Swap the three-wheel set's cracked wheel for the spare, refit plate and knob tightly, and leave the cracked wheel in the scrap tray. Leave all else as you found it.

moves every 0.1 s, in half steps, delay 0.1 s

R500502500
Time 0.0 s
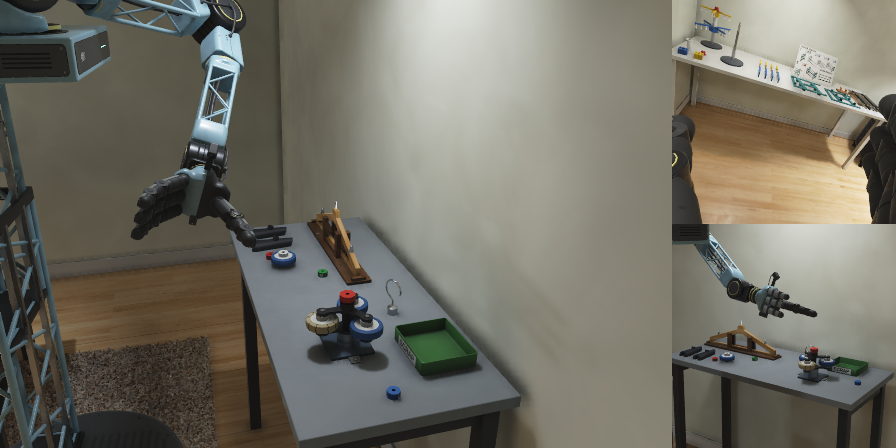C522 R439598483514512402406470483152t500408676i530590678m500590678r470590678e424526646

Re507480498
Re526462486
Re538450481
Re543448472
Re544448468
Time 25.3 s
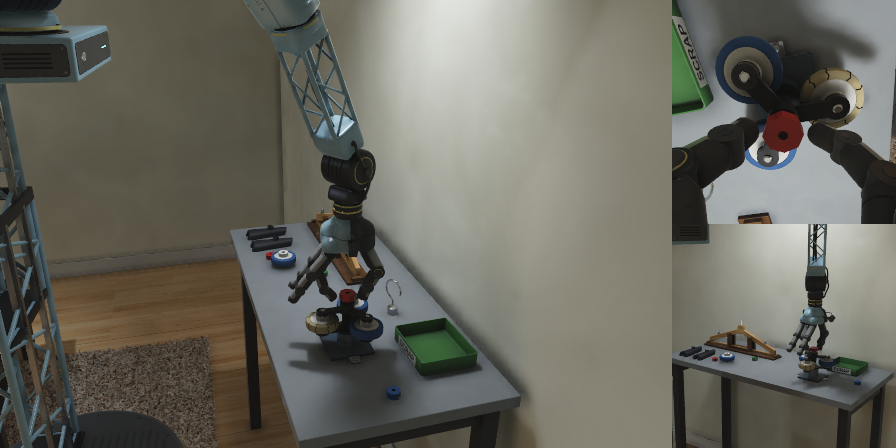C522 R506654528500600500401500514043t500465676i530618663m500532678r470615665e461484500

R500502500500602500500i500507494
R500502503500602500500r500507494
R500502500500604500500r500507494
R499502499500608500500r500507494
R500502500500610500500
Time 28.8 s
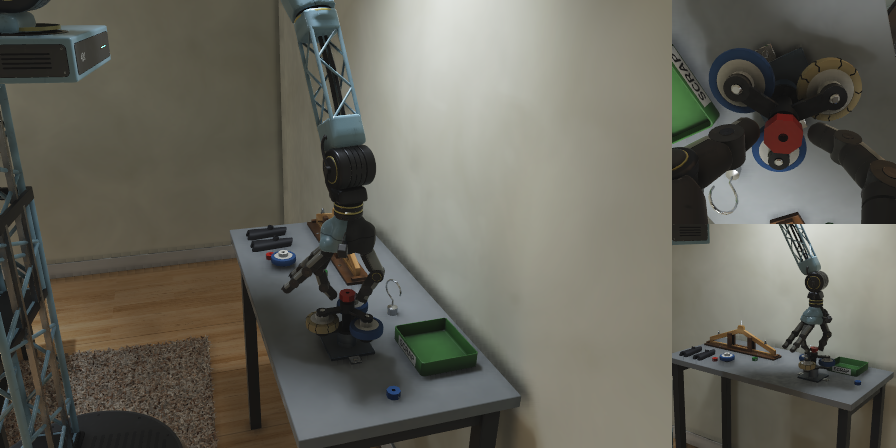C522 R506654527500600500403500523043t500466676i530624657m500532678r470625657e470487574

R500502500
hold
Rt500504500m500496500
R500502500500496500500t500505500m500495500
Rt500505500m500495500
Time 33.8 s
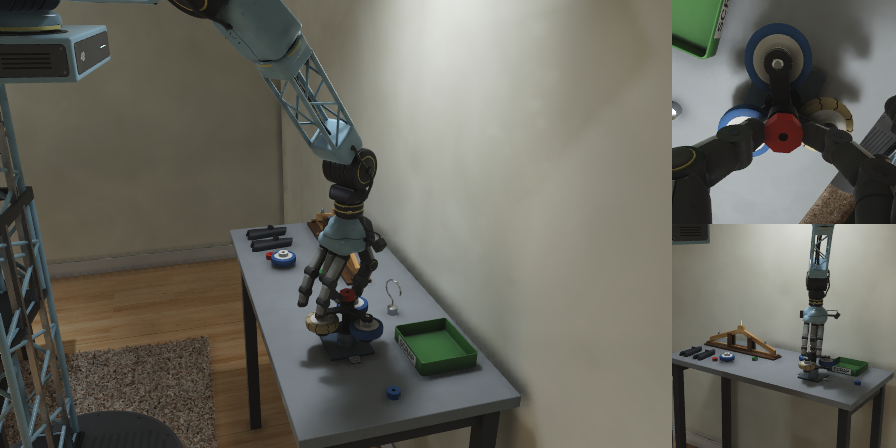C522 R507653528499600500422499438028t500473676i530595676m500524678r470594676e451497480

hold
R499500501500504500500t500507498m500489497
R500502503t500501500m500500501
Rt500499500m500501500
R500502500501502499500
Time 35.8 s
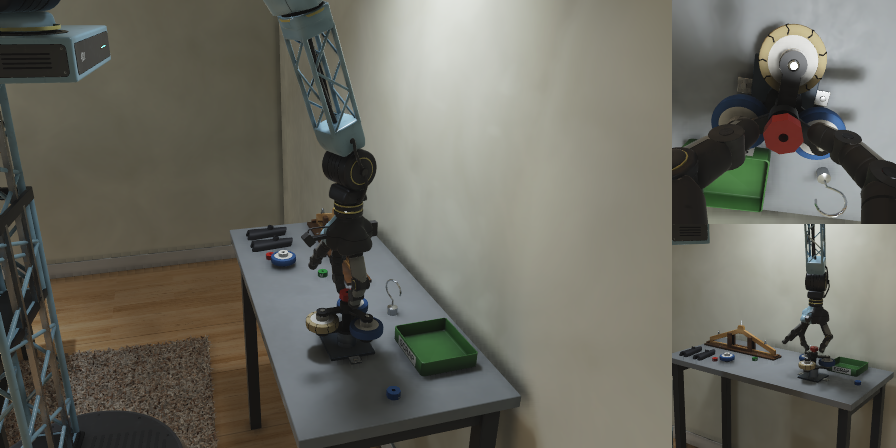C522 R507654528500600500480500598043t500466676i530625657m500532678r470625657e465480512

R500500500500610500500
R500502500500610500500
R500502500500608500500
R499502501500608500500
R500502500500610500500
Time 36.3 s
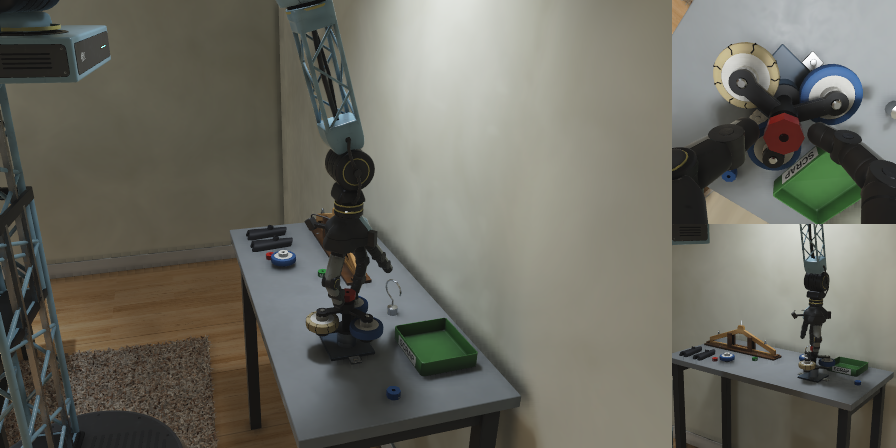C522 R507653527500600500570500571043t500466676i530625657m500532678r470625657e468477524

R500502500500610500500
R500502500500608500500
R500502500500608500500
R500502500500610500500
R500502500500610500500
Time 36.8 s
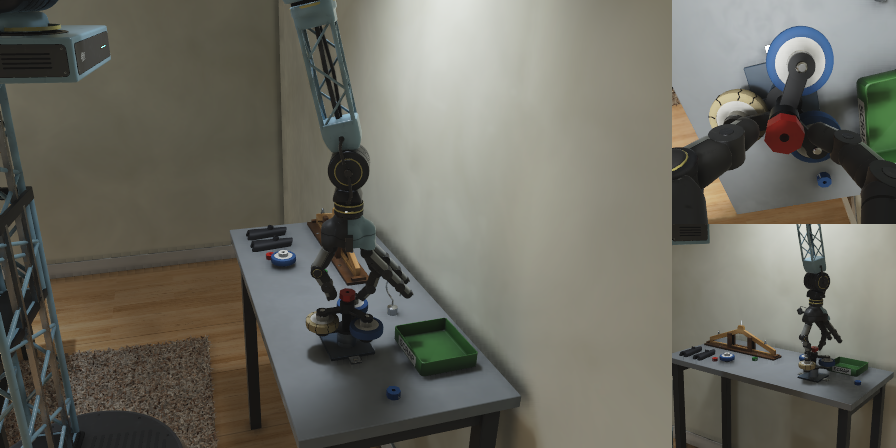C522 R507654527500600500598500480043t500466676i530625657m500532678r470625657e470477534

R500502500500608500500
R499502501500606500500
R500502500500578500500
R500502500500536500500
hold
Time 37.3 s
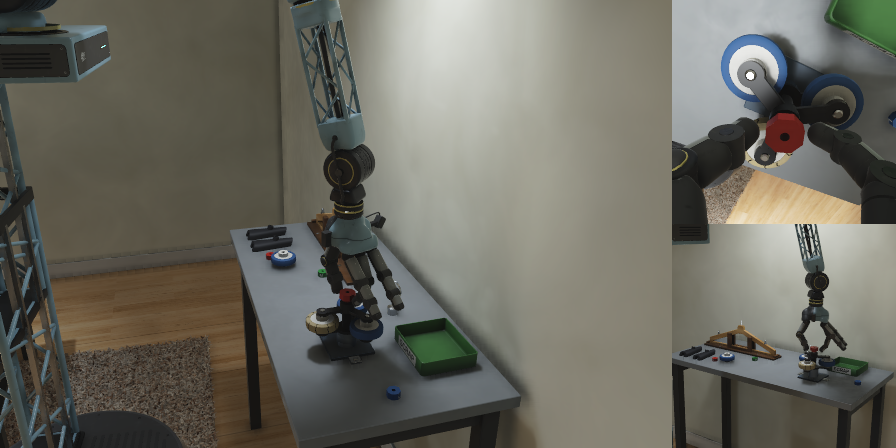C522 R507653527500600500558500419043t500466676i530625657m500532678r470625657e471477541

hold
Rt500501500m500499500
R500502500499496501500t500505500m500495500
hold
Rt500505500m500495500
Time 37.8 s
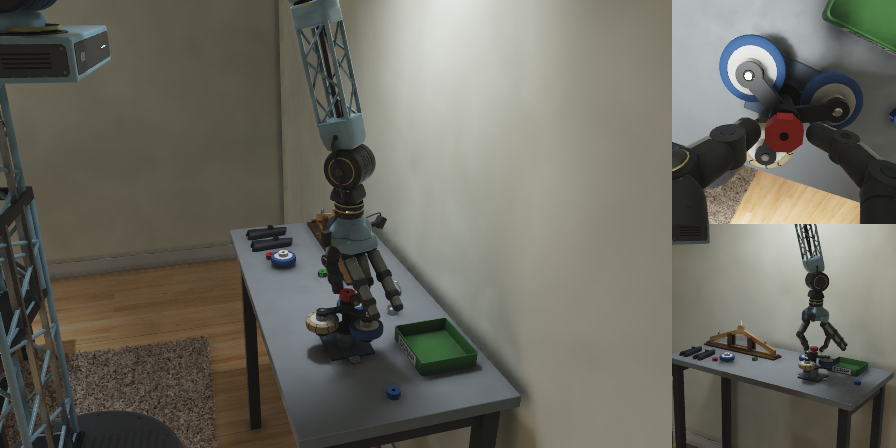C522 R507653527499600500560500420036t500469676i530625657m500528678r470625657e471478542

Rt500505500m500495500
R500502500500492500500t500505500m500495500
R500502500500456500500t500504499i500499501m500493498
R500502500500416500500t500511496i500495505m500482493r500496503
R500502500500394500500t500518493i500493506m500472488r500492507
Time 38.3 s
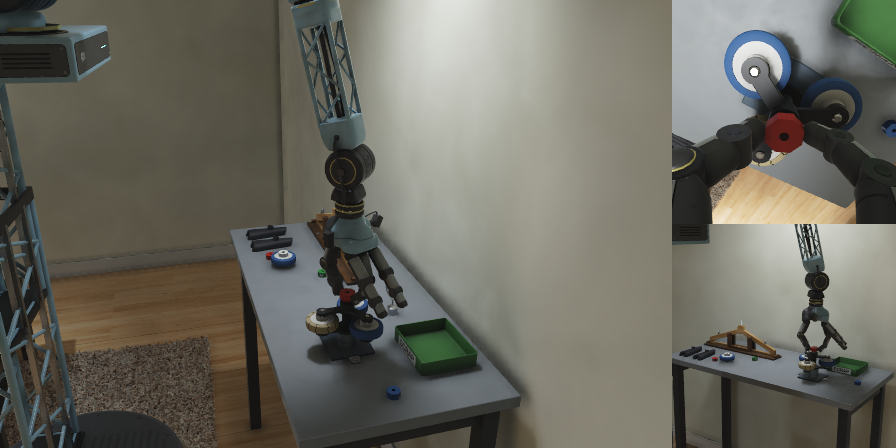C522 R507654527500600499580500441029t500473676i530624658m500525678r470623658e470477539

R499500501500388500500t500516494i500492507m500475490r500493506
R499498501500388500500i500491507m500475490r500492506
R500498500501390501500i500493505r500492506
R500498500501390501500i500494504r500492506
R499498501501390501500i500496503r500492505
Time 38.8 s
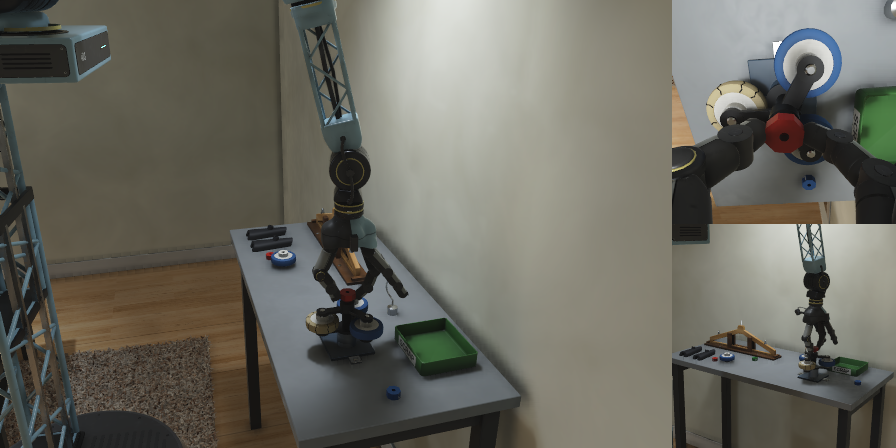C522 R507654527500600500594500535027t500474675i530610669m500524678r470612668e469477529

R499498501500390500500i500495503m500475491r500495503
R499498501500390500500
R499496501500390500500i500498501r500495502
R499496501500390503500t500515495i500497501m500476491r500495503
R499496501500390503500i500497502r500494503
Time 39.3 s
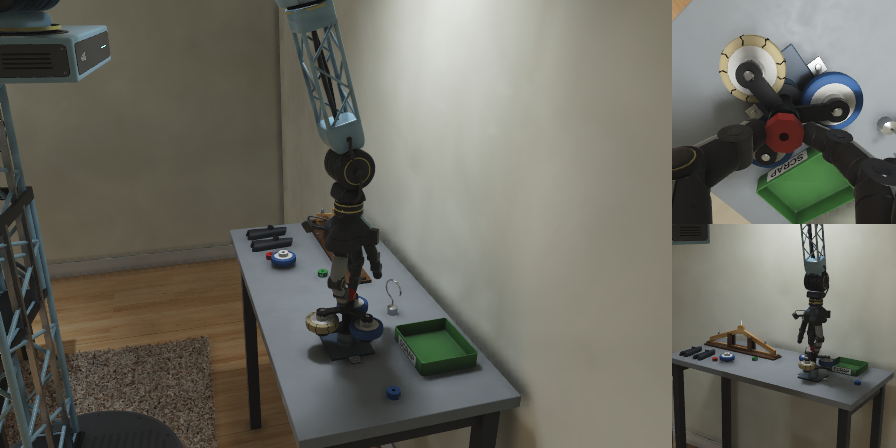C522 R507653527500600500522500598027t500473676i530605672m500524678r470603673e467478518

R497496500500390500500t500514495i500496502m500477491r500494503
R497496500500390500500i500496502m500479492r500496502
R499496499500392500500t500514495i500498501r500496501
R500496500500396500500t500513496i500498501m500480493r500497501
R500496500500398500500i500498501
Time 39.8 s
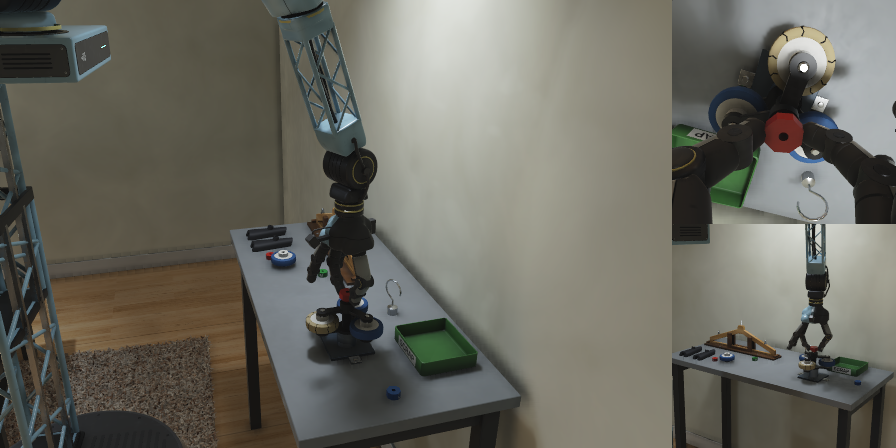C522 R507653528500600500432500573028t500473676i530600674m500524678r470596676e463481505

R500496500500400500500
R500496500500402500500m500481493
R500494500500406500500i500498500r500499500
R499496501500408500500t500512496m500482493e473504444
R499496501500408500500i500498501e459526418
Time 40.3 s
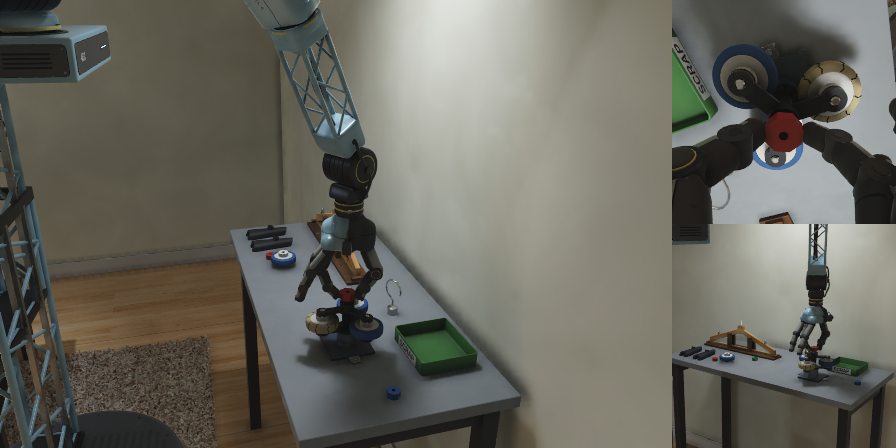C522 R507653528500600500400500495028t500473676i530597675m500524678r470594676e459486494

R497500500500410500500t500511496i500498501e448548401
R501502499501414501500m500483494e445558407
R501502499500434500500e460538438
R500502500500466500500t500512496m500482493
hold
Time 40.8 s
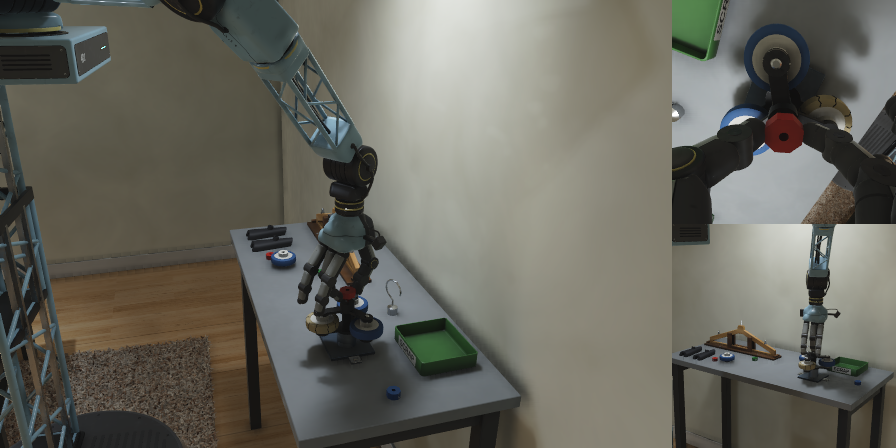C522 R507652527500600499422499437028t500473676i530595676m500524678r470594676e449499477

Rm500480493
hold
R500494503501506499500t500513496
R499480504499512499500
R496474510497526497500
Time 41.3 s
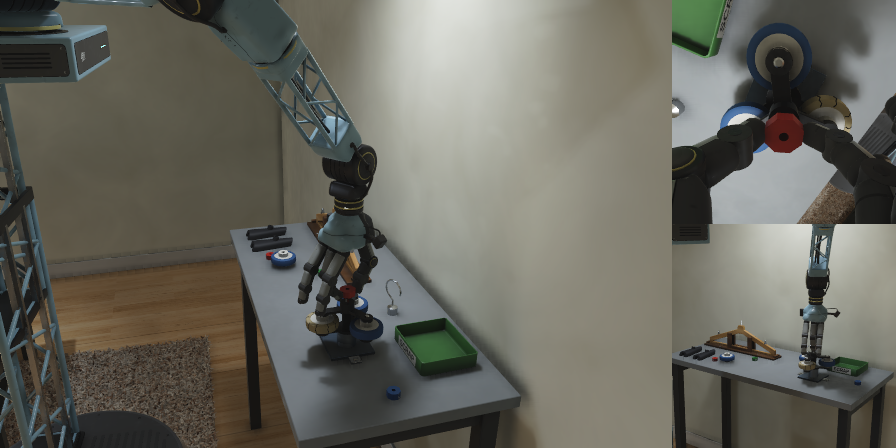C522 R506650528500600499420500440028t500473676i530595676m500524678r470594676e449497477

R494480521494544497500e509456517
R491488530494558497500e513462524
R491496533491564497500e518470531
R492500531491566497500e522476538
R490506531490566499500e522486538
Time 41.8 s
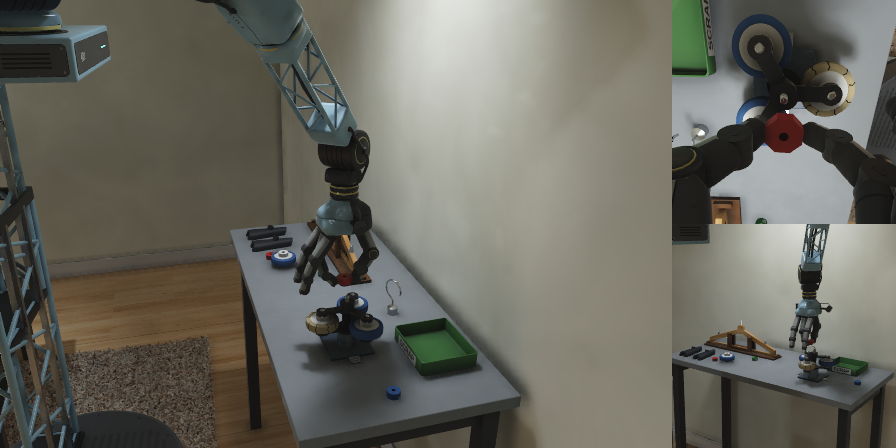C522 R504647534501600493401500485028t500473676i530595676m500524678r470594676e454492484

R491506533489572500500e524488542
R490510534487580502500e525494546
R491512536486590503500e524502545
R491514536487596505500e521510539
R491516536489600506500e517514532
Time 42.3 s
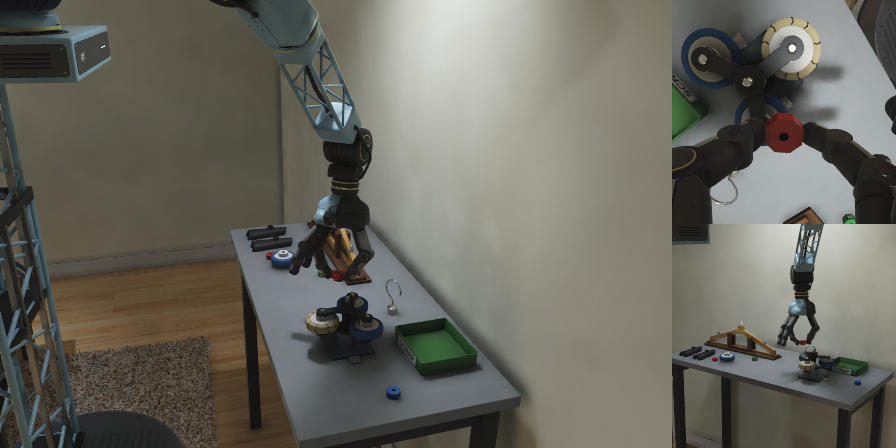C522 R502649543490598485417500555028t500473676i530595676m500524678r470594676e460495495

R491518536492600509500e511520521
R491518536495600509500e503522506
R491518533497602509500
R490520531499602507500
R488522533500602506500e491508480
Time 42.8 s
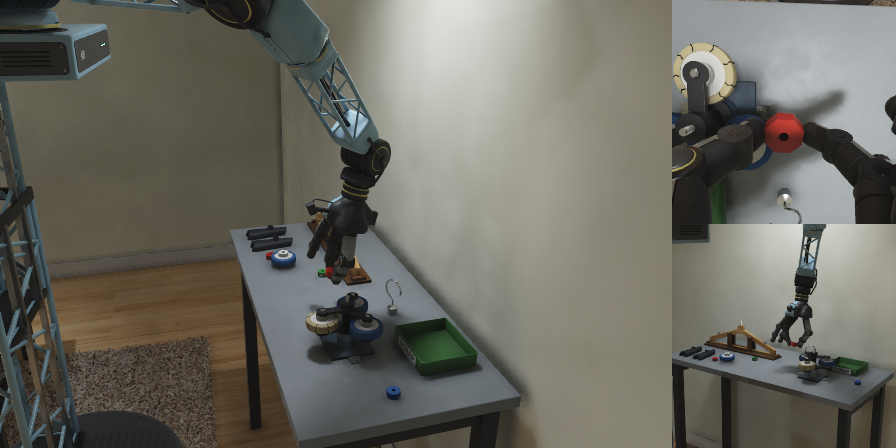C522 R499653552474596498492500600028t500473676i530595676m500524678r470594676e462504498

R487524534500600503500e491494480
R484524534500600500500e507456510
R484524537500596497500
R487526540497592494500e526420569
R484530537496588493500e529424585
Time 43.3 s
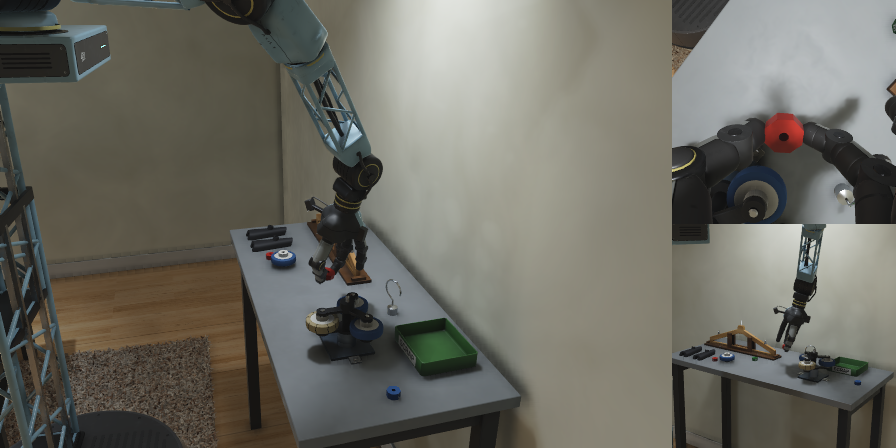C522 R495659562481597518571501570028t500473676i530595676m500524678r470594676e464498504

R488526533491576492500
R484526532491564495500
R487526532490558496500
R488530533487556496500
R490534534484552496500e516474647
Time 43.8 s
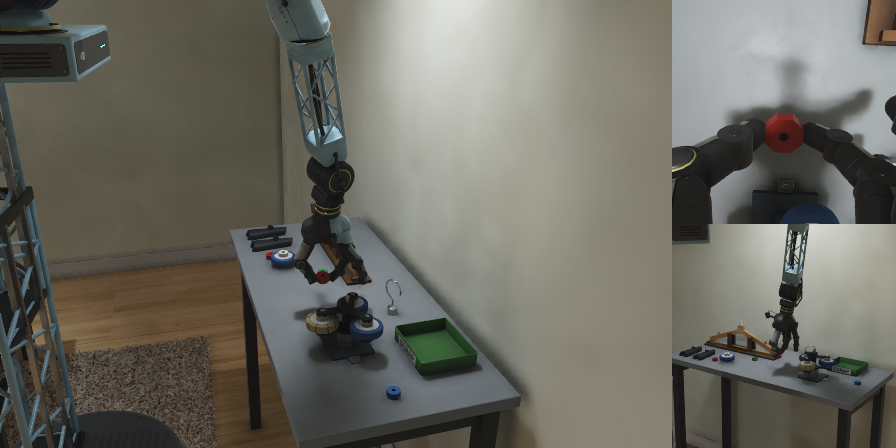C522 R492666570496599516598501517028t500473676i530595676m500524678r470594676e472490533

R490538534483550498500e509490648
R490540531482550499500e501500644
R492548529483554500500e495514636
R492560526483560503500e491532623
R492560517487544502500e494534585
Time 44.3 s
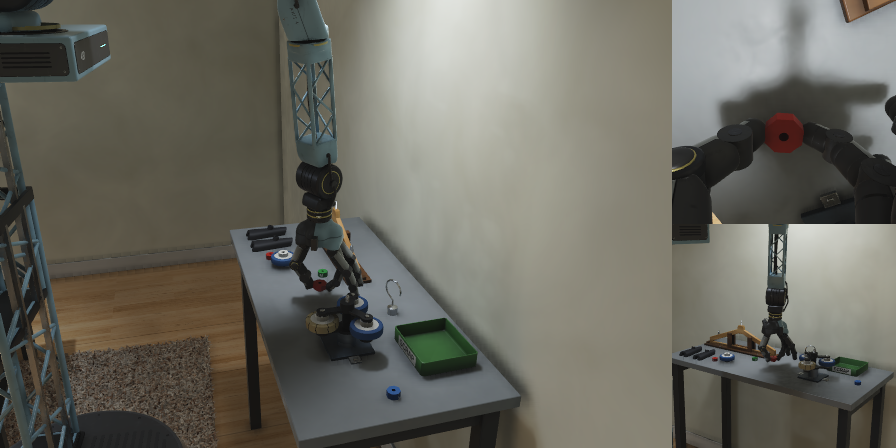C522 R490677577500600502595501469028t500473676i530595676m500524678r470594676e472497566

R499542507e497520541
R501522499499502499500e500500511
R500510500500500500500e499488507
R499508501e499486507
Rm500479492e500484500
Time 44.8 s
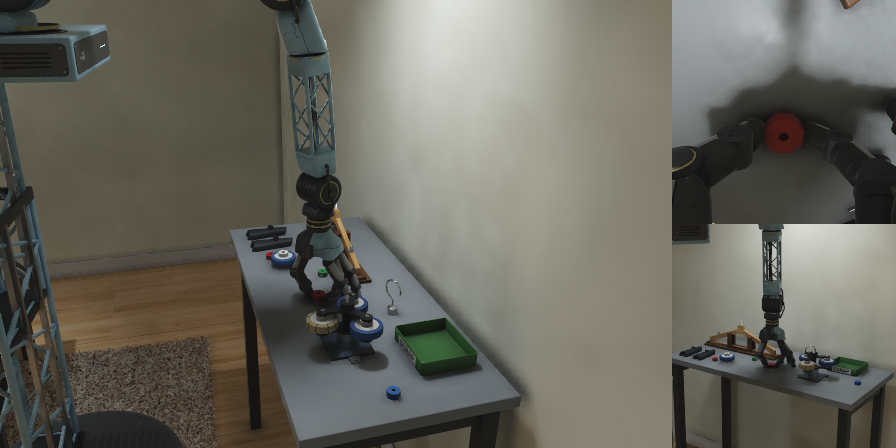C522 R490682578500600500592500461028t500473675i530595676m500524678r470594676e471502571

hold
hold
R499506501500500500500t500511496m500482493
R499504501500504500500t500505499m500492498
Rt500499500m500500501
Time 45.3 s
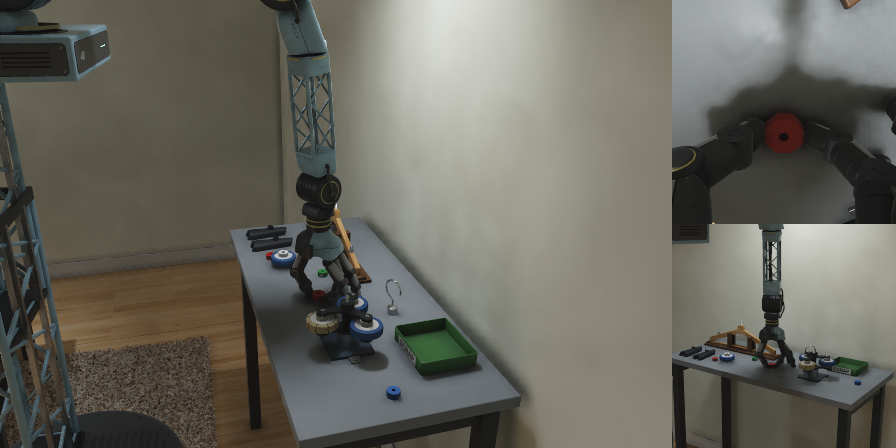C522 R490682578500600500592500460028t500473675i530595676m500524678r470594676e471501570

Rm500501500
Rt500499500
R499502501m500501500
R499490501t500498500i500502499m500503500r500502499
R500470500t500494500i500509496m500507500r500509496
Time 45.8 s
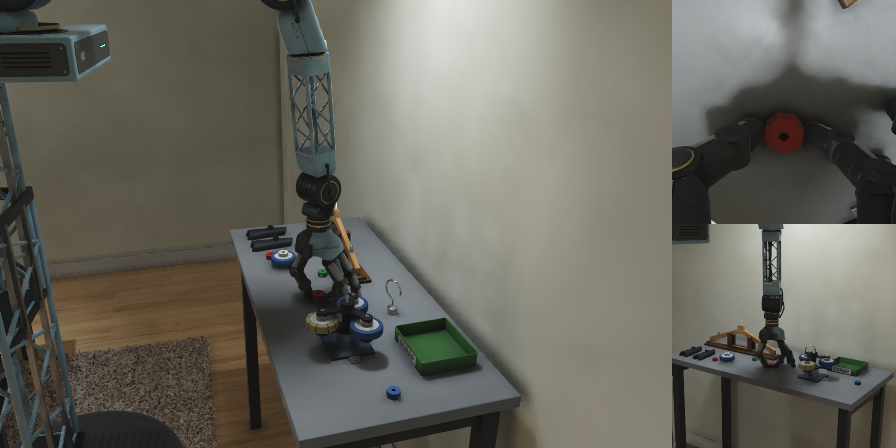C522 R490682578500600500591500460033t500471676i530595676m500527678r470594676e471501571

R503442494501502499500t500490500i500517491m500510500r500516492
R505420486501508499500t500488500i500517490m500511500r500517490
R510410463504518498500i500515490m500508500r500516489
R517412442507530496500i500513490r500514490
R523424417512550490500i500510492
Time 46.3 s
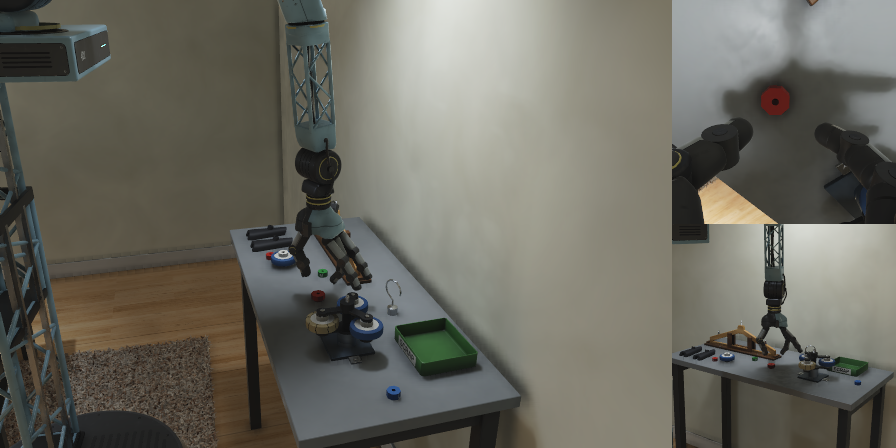C522 R492662572503600502586499449058t500459676i530618663m500539678r470618662e471481563

R524438407515566487500r500506495
R526454406515582481500i500503497
R524464413515592476500r500502498
R522476422510596471500i500501499
R519484430505596469500
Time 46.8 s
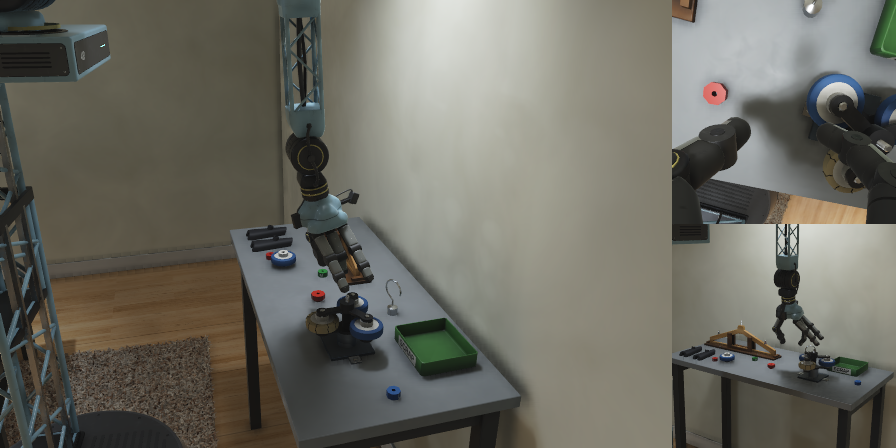C522 R499649549524597505530497405059t500458676i530624657m500540678r470624657e469470545

R519492439498594470500
R518494446494590472500e498498586
R517498453491582475500e496504606
R516502457489574479500
R517506461487566482500
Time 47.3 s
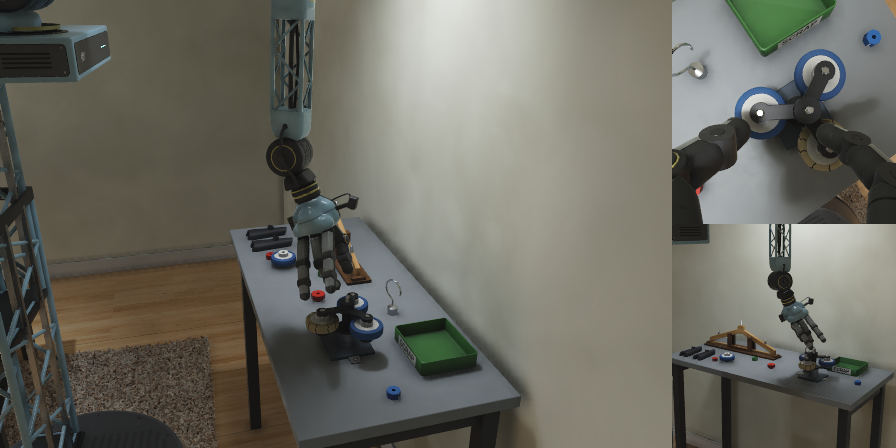C522 R503647534539589476454495411059t500458676i530625657m500540678r470624657e469473562

R515510467485556486500
R512514476487544490500
R508512488493524496500
R504508498
hold
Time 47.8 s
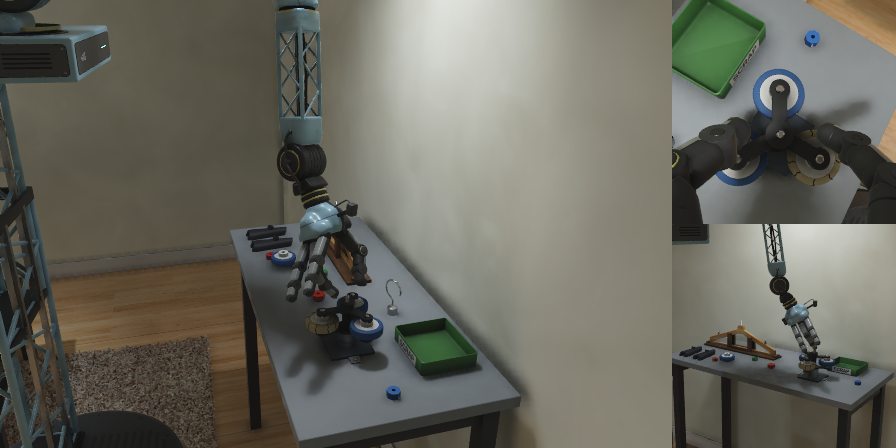C522 R506649528534584458428494431059t500458676i530625657m500540678r470624657e468480579

hold
hold
hold
hold
R501502501
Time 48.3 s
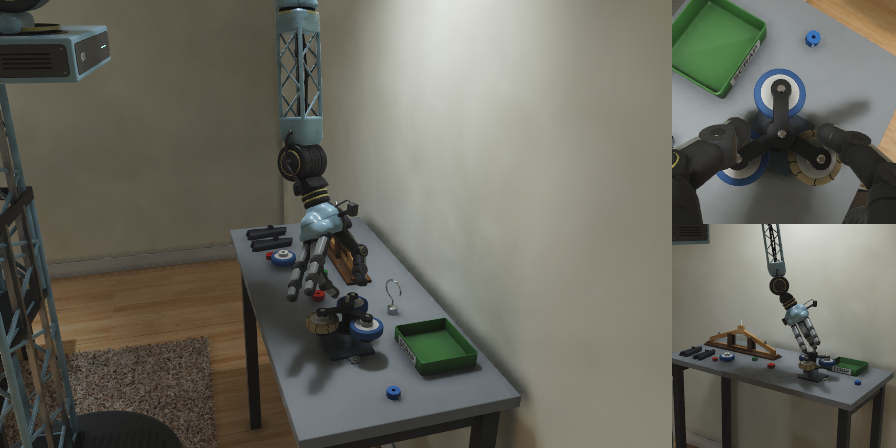C522 R506649528534584457429494430059t500458676i530625657m500540678r470624657e468481580

R501502501
hold
hold
R500518497t500502500m500497500
R500536494501502499500t500506500m500494500
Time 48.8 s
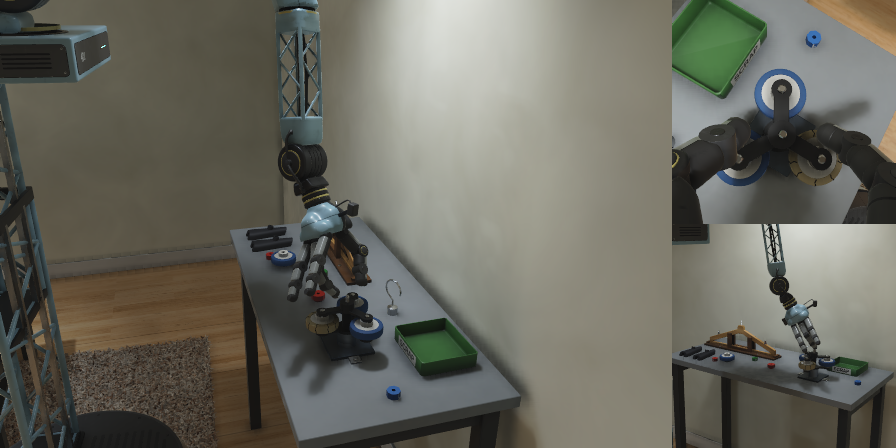C522 R506650528534584457429494430059t500458676i530625657m500540678r470624657e468481580

R498548496t500509500m500490500
R501546499t500511500m500489500
R499536501t500512500m500489500e500518508
R499524501t500506499i500498501m500491498r500499501e499504507
Rt500501500i500500499m500499500r500501500e499492501
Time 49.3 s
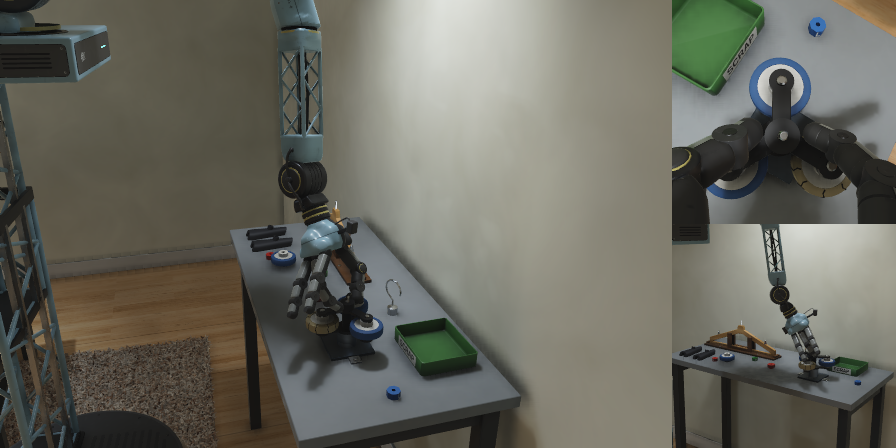C522 R506659528534584457428494431030t500471676i530624658m500525678r470624657e469491580

R500506500t500501500i500501499m500499500
R500504500t500502500i500501500m500496499r500499500
Rt500508498i500498503m500487496r500496503
Rt500514496i500493506m500479492r500494505
Ri500493506r500494505
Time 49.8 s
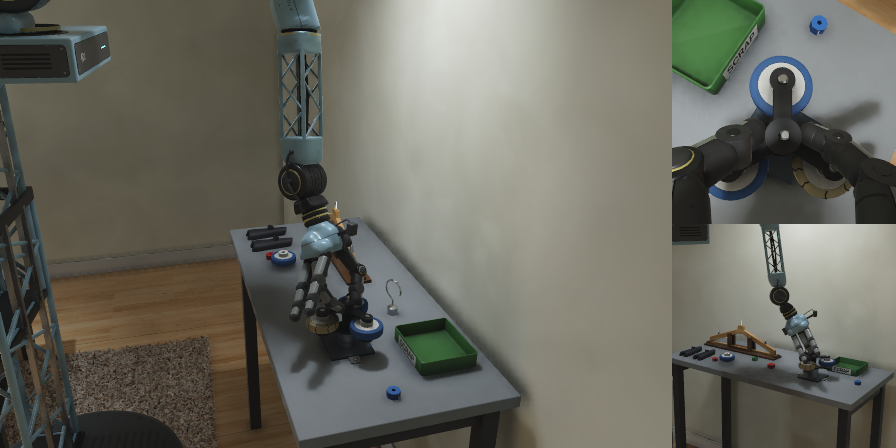C522 R506659527535584458428495431025t500473675i530622659m500522677r470617664e469491579

Ri500492506m500482494r500494504
Rt500510497i500492506m500484495r500495503
R500500500t500508498i500492506m500487496r500496503
R500486500t500507498i500492505m500488496r500492505
R500468500t500506498i500492505m500490497r500493504
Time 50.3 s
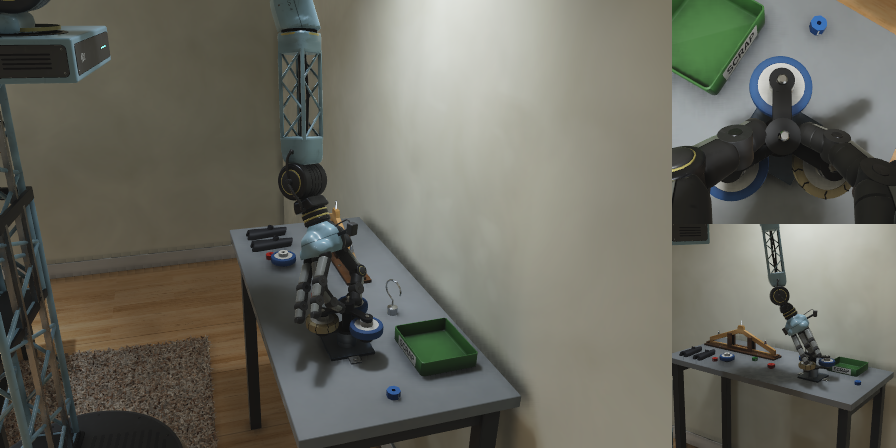C522 R506659527534584458428495431025t500474675i530610669m500522677r470609670e469490579

R499440499t500503499i500492505m500494498r500497502
R497424489t500501500i500495503m500497500r500500499
R492434456i500499500r500502498
R485462423500500500500t500502499i500503498m500496499r500503497
R482500400t500504499i500504497m500495498r500503498e511476395
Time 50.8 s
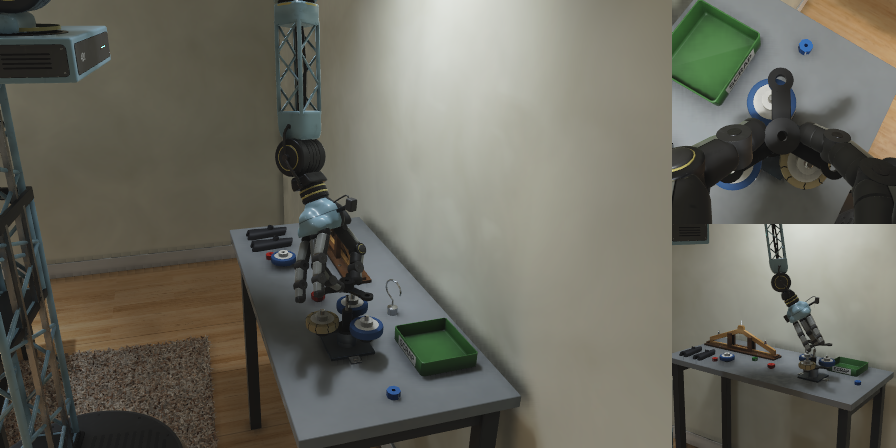C522 R504644520535584458428494431027t500473676i530604672m500522678r470606671e469475571

R483530396501498499500i500504498e514504386
R480554402501498499500e512528391
R483566410i500502499m500496499r500501499e510544394
R485576417501498496500m500495498e506554401
R487584427i500499500m500494498r500500501
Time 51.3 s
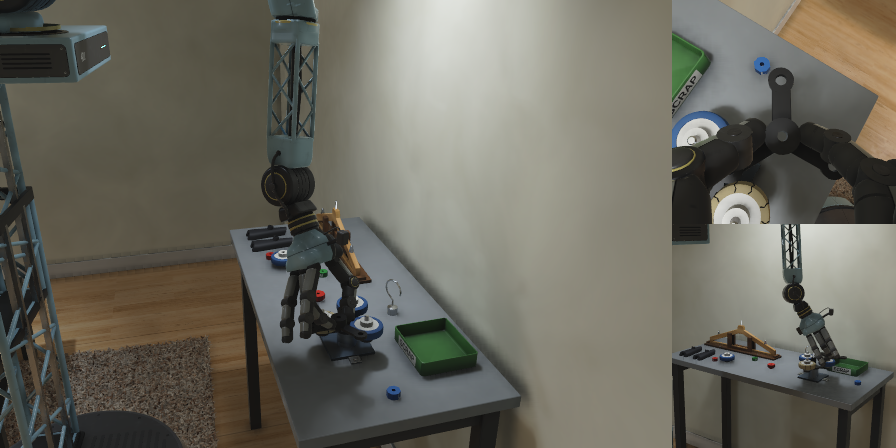C522 R500656496536583459429496430026t500473676i530608670m500523678r470608669e472486544

R488594440t500504499i500498501r500498501
R492596454i500497502m500493498r500496502
R494588472501498499500i500497502
R497574486i500497502r500497502
R500552494e497532492
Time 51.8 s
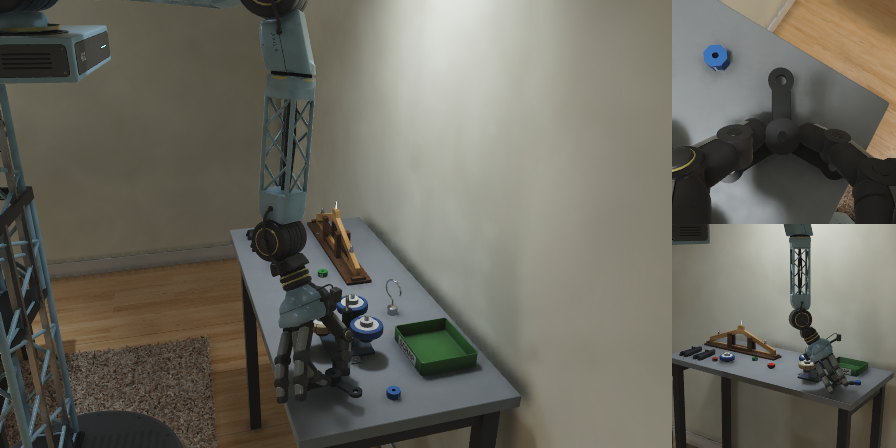C522 R498678485538583460430497429026t500473676i530604672m500522678r470604671e471508531

R500536500e500514506
Re502496507
Rt500503500i500501499m500496499r500502499
R499506499t500504499i500502498m500494498
Rt500503500i500503498m500495499r500503498
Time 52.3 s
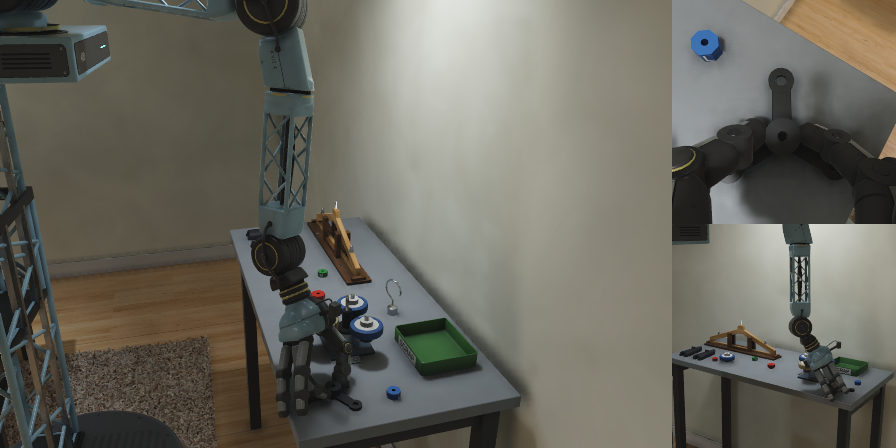C522 R498682485538583460430498429026t500473676i530604672m500523678r470604672e471512531

Ri500502499m500496499
R500504500t500501500i500500501m500499500r500499500
R500502500500498500500t500499500i500498502m500501500r500498501
hold
Rt500499500m500501500
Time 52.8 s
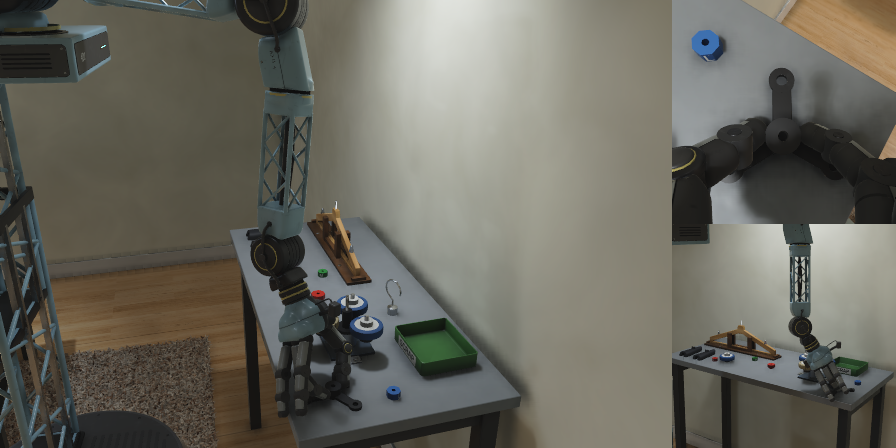C522 R498682485539583460430498428028t500473676i530605672m500524678r470604671e471512530

Rt500498500i500499500m500501500
R500500500t500496500m500503500
R500490500t500492500i500507495m500509500r500507496
R500474500500498500500t500489500i500514491m500512500r500512492
R499450501500486500500t500489500i500516489m500512500r500514491
R497432506499474499500t500489500i500512491m500511500r500512491
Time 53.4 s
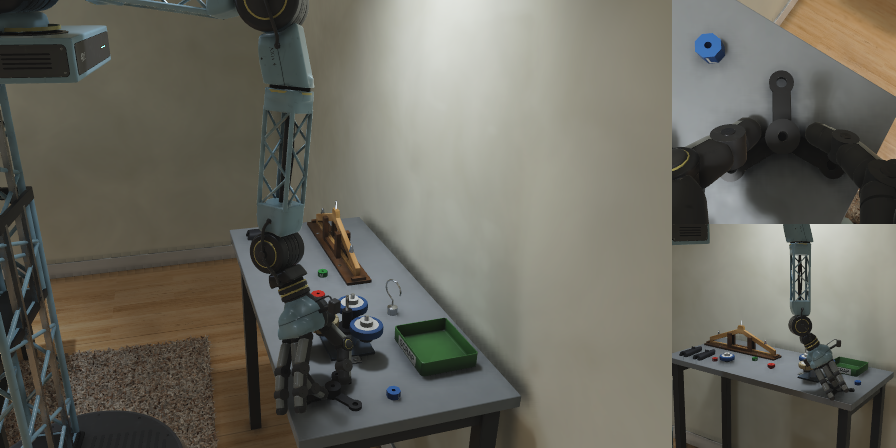C522 R498678485539583461432498427047t500464676i530613666m500534678r470612667e471507529

R495422517499458499500t500488500i500508494m500511500r500509493
R491422536499448499500t500488500i500505496m500511500r500506495e491406469
R489430558497444497500t500488500m500511500e493412487
R485442577498446496500t500488500i500501499m500511500e494428503
R484462592500456497500t500487500m500512500r500501499e499446524
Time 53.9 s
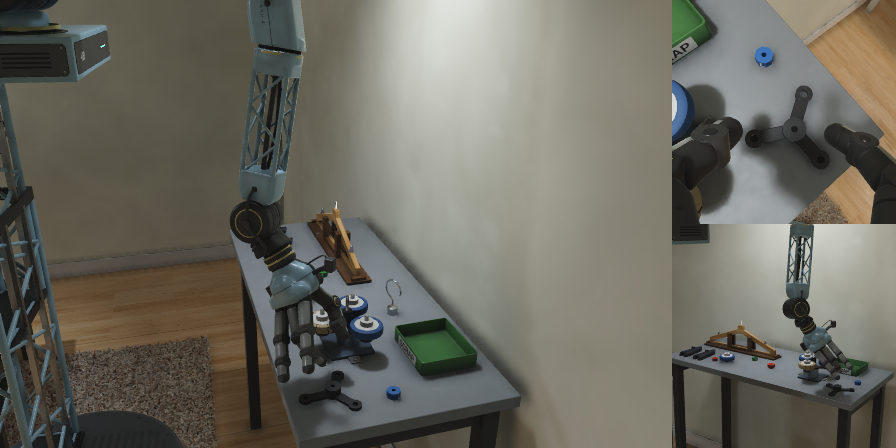C522 R496659495553582477465496406080t500447676i530624658m500550678r470624658e470489525

R484476598501466499500m500509500e503460541
R486492599501478499500m500506500e506476555
R486506591501486499500
R488518571500492500500
R493522545
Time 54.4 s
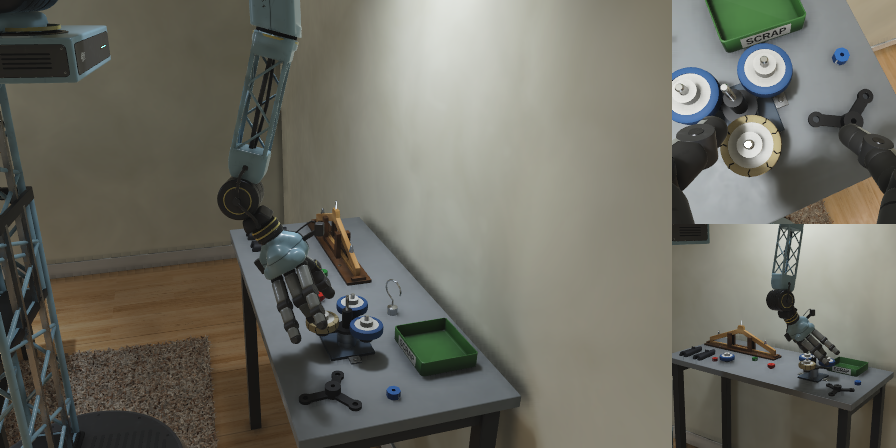C522 R492655519558581490488497401101t500437676i530624657m500561678r470625657e472488537

R496518521
hold
R500504500
hold
R500506500t500504500m500499500
